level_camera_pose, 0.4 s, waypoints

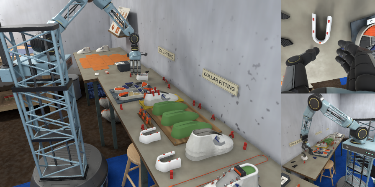R -60 627 1740, 0 100 -1, 3 -1 -100, 55, tips 0 -40 176, 30 38 178, 0 38 178, -30 38 178. Base. Camera 717, -1 44 90, 100 3 0
R485657685500600499503499400055t500500500i500500500m500500500r500500500 B500500500

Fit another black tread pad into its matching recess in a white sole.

R483661722500600500532500405056i500499500r500499500
